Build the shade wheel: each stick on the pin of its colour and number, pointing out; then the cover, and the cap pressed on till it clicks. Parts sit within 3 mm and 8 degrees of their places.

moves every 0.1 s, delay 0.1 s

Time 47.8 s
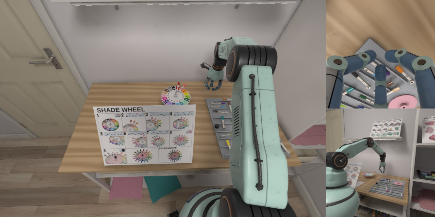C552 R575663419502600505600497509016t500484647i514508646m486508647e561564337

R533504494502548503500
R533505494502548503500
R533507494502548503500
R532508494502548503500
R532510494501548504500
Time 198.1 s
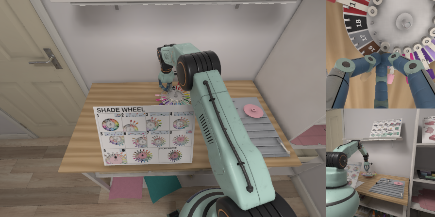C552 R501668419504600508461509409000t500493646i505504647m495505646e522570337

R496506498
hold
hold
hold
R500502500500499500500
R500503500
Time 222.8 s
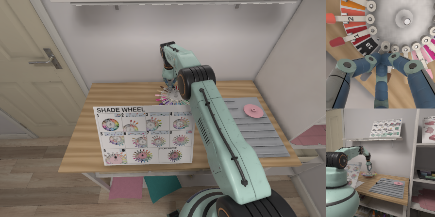C552 R508668427508600504411509455000t500493647i505505647m495505646e524587342

hold
hold
hold
R500501501501499501500
R500502501501499502500
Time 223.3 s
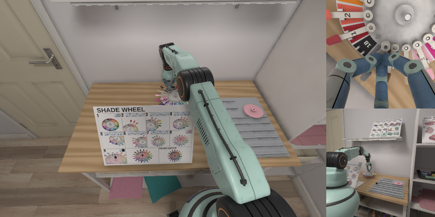C552 R508669427507600505411508455000t500493647i505505647m495505646e524586342

R500502501
R500502501
R500503500500499500500
R500504500
R500505500
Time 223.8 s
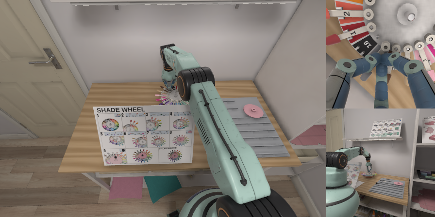C552 R508671428506600505412508454000t500493647i505505647m495505646e525587342

R500505500
R500503500
hold
R500501500
hold
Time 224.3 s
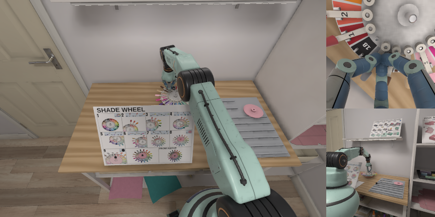C552 R508672428506600506412508454000t500493647i505505647m495505646e525587343

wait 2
Rt500525483i471481473m528482474
Rt500513491i484489486m516489487
Rt500498498i501499497m499498498
Rt500493500i507502500m493502501
Rt500492501m493503501
Rt500494501
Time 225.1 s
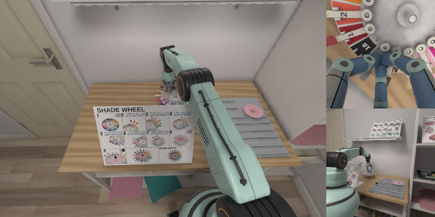C552 R508672428506600505412508454007t500488646i510506646m491505646e525587343

Rt500498500
Rm497501501
Rt500501500i502501500m496501501
hold
Ri503502501m496502502
Rm496502502
Rm495502502
R500497500
R500492500500501500500
R505488499501508501500
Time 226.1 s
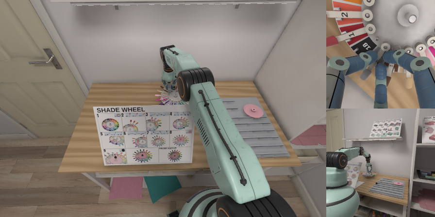C552 R508671428506600506411508454014t500486647i513508647m486508647e525586342

R512488498501521502500i499499500m501499500
R520489495502533503500t500498500i501500500m501500499
R525492494502542503500
R527493493502547503500
R528495492502548504500
